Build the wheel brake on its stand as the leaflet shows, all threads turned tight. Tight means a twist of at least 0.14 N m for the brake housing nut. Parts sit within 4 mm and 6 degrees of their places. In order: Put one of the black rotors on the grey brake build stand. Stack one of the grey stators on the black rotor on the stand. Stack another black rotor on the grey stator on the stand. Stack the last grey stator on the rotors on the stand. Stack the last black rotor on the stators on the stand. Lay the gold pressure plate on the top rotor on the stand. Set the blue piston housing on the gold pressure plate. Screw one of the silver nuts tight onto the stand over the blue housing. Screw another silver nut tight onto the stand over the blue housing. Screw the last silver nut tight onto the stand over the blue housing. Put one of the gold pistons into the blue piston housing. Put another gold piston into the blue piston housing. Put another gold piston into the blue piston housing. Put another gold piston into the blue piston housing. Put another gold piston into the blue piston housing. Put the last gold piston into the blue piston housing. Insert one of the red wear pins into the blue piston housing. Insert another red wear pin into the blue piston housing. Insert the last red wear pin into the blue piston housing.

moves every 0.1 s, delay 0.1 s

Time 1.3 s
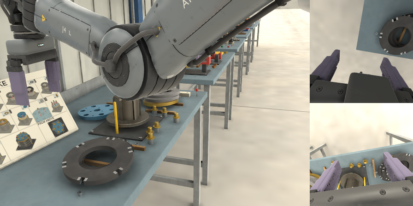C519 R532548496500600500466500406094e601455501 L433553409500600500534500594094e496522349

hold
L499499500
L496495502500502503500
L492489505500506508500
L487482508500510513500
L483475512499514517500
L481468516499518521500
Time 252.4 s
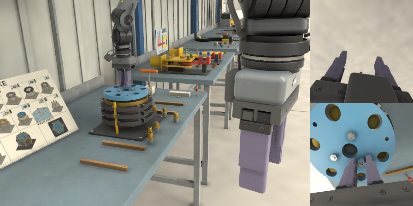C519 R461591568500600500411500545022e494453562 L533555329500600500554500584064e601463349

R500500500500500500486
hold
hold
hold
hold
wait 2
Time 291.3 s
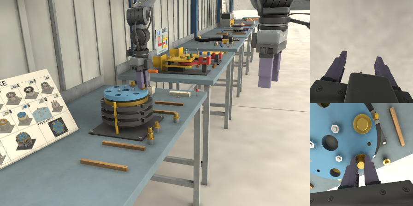C519 R480591563500600500561500579017e499483623 L569555431500600500554500584064e637462451

hold
hold
R500499500500500500513
R502491500
R504480500
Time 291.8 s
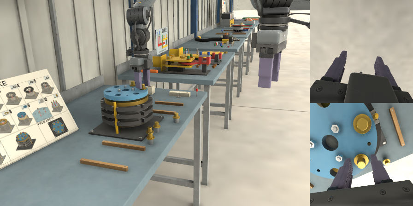C519 R481590563500600500561500579042e499483623 L569555431500600500554500584064e637462451

R516481501
R530491502
R536512504
R535532504
R534541504
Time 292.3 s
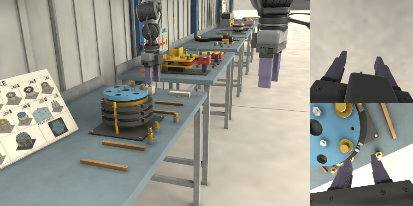C519 R496591564500600500561500579042e500483626 L569555431500600500554500584064e637462451

R534542503
R533542503e498516483
R533542504e498516481
R528535503e500517483
R521527502
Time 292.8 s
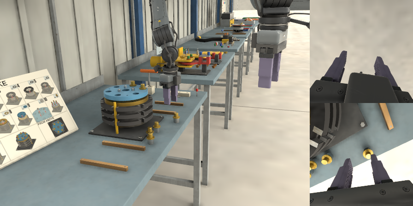C519 R512612565500600500561500579042e499491619 L569555431500600500554500584064e637462451

R512515501
R505505501
hold
hold
R499507500500500500487
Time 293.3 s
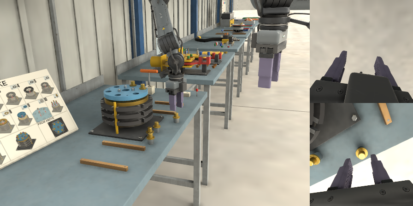C519 R517618565500600500561500579042e499495616 L569555431500600500554500584064e637462451

R498515501
R499515502
R500512501
R500512500
R501511500
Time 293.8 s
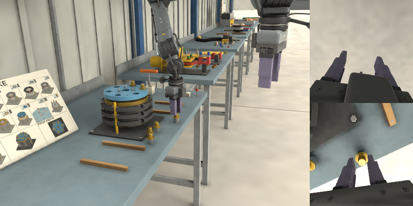C519 R517624566500600500561500579029e499498613 L569555431500600500554500584064e637462451

R500506500
hold
hold
R500500500500500500484
hold
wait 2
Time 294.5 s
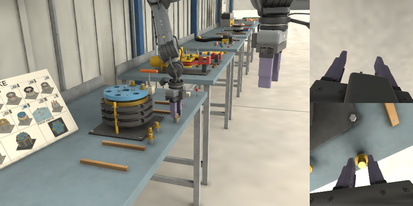C519 R517627566500600500561500579029e500500612 L569555431500600500554500584064e637462451

hold
hold
hold
hold
R498487499
R494474497
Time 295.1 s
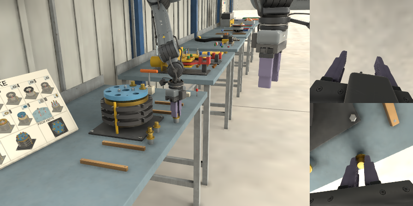C519 R517627566500600500561500579017e500500612 L569555431500600500554500584064e637462451

R485464492
R478459488
R473456486
R473456486e497478504
R474456485
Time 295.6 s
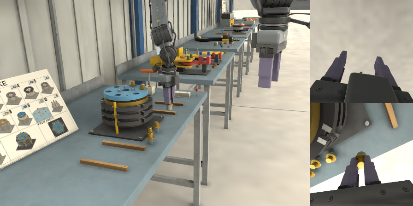C519 R507607561500600500561500579017e499490618 L569555431500600500554500584064e637462451

R473457485
R472458486
R470462484
R463478480
R459494478
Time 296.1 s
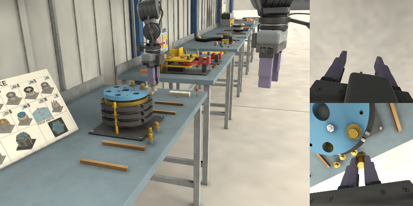C519 R489582553500600500561500579017e497481616 L569555431500600500554500584064e637462451

R464502480
R472504485
R485503492
R495501498
hold
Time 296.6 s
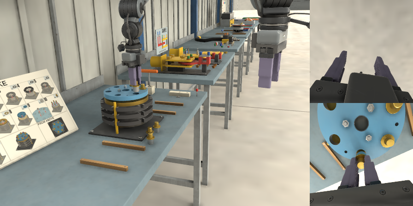C519 R474583545500600500561500579017e496482608 L569555431500600500554500584064e637462451

hold
hold
hold
R500503500
R500507499
R501507499
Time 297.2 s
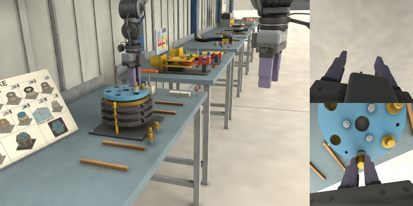C519 R474583545500600500561500579017e496482608 L569555431500600500554500584064e637462451

R501506500e499499495
R500508500
R500510500
R500511500
R500511499
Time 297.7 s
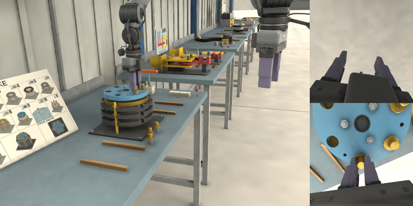C519 R474589545500600500561500579017e496484605 L569555431500600500554500584064e637462451

R500507500
hold
hold
R500500500
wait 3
R500500500500500500512
hold
hold
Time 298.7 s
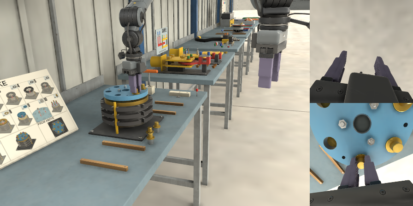C519 R474591545500600500561500579017e496484605 L569555431500600500554500584064e637462451

hold
hold
hold
R501496499500500500513
R501486497
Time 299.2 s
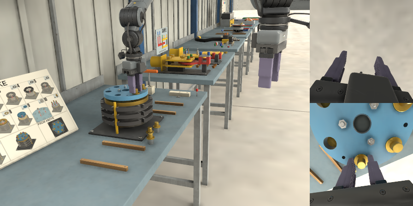C519 R474591545500600500561500579036e496484605 L569555431500600500554500584064e637462451

R504482491
R511491478
R517507469
R517524467
R515536470
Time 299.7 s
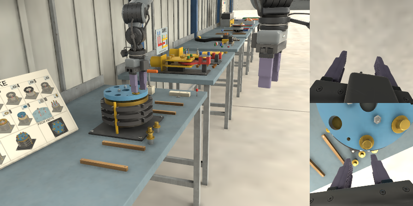C519 R479589534500600500561500579042e496484599 L569555431500600500554500584064e637462451

R515540471
R516540471
R516539471e515522463
R514536474
R510528478
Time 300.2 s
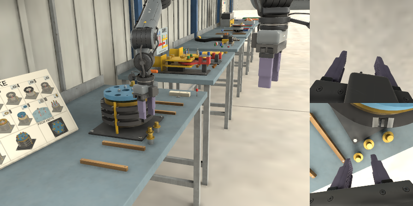C519 R487610518500600500561500579042e501497578 L569555431500600500554500584064e637462451

R507520486
R503509493
R501502498
hold
hold
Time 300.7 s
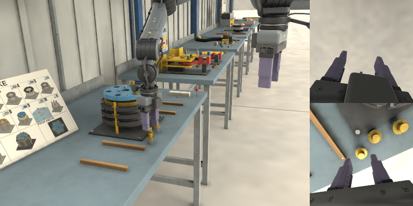C519 R490618512500600500561500579042e506503569 L569555431500600500554500584064e637462451

hold
hold
R499499501
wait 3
R500508500500500500487e501507499
R499515500
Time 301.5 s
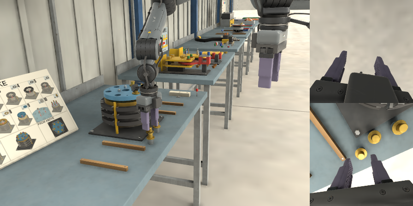C519 R490617513500600500561500579042e505503569 L569555431500600500554500584064e637462451

R500516501
R500513500
R500512499
R501511500
R500506500
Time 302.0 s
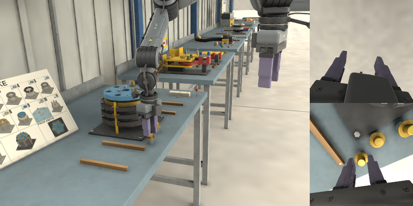C519 R489626513500600500561500579029e509509566 L569555431500600500554500584064e637463451

hold
R499500500
R500500500500500500484
hold
R500500500
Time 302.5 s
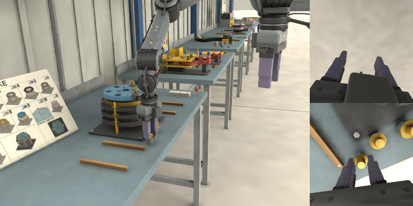C519 R489627513500600500561500579029e509510566 L569555431500600500554500584064e637463451

hold
hold
hold
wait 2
R498488502
R495474504
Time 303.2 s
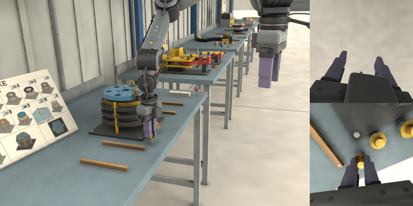C519 R490626513500600500561500579017e509509566 L569555431500600500554500584064e637463451

R487464509
R482459515
R479457517
R478456517
R478457518
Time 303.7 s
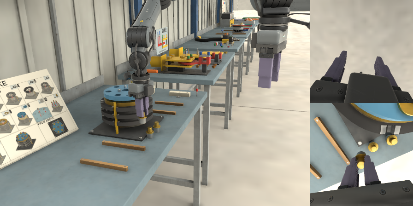C519 R481605520500600500561500579017e500497578 L569555431500600500554500584064e637463451

R478457518e490473521
R477458518
R475461520
R470476525
R466493528
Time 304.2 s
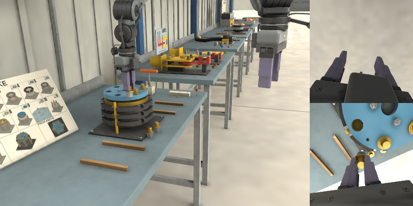C519 R468582531500600500561500579017e496484591 L569555431500600500554500584064e637463451

R469503525
R476504519
R487503510
hold
hold
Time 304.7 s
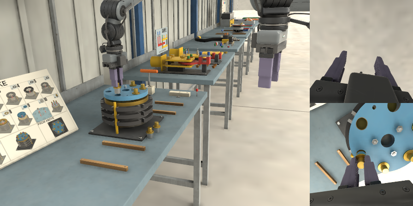C519 R456583542500600500561500579017e495483596 L569555431500600500554500584064e637463451

hold
R500503500
R500506500
R500507499
R500506499
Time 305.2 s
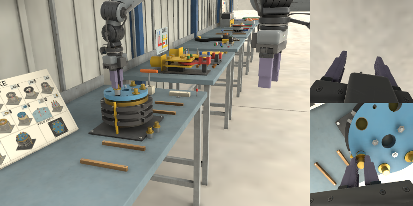C519 R456585542500600500561500579017e496485595 L569555431500600500554500584064e637463451

R500507500
R500510500
R501511500
R500510500
R500507500
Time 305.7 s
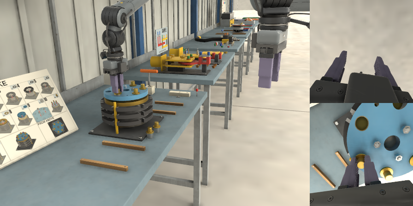C519 R456590542500600500561500579017e496487594 L569555431500600500554500584064e637463451

hold
hold
hold
R500500500
hold
hold
hold
R500500500500500500512
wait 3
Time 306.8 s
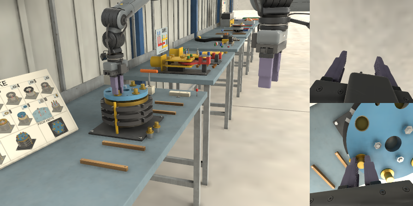C519 R456591542500600500561500579019e496487593 L569555431500600500554500584064e637463451

hold
hold
R501496500500499500513
R502487499500498500500
R504483498500495500500
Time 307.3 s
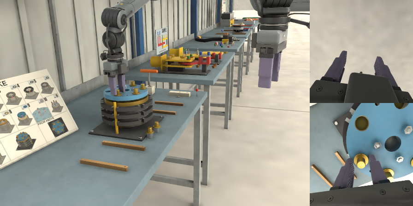C519 R456590542500600500561500580042e496487594 L569555431500600500554500584064e637463451

R508488496500488500500
R512494494500483500500
R514498495500482500500
R513499495500482500500
R513499495500482499500
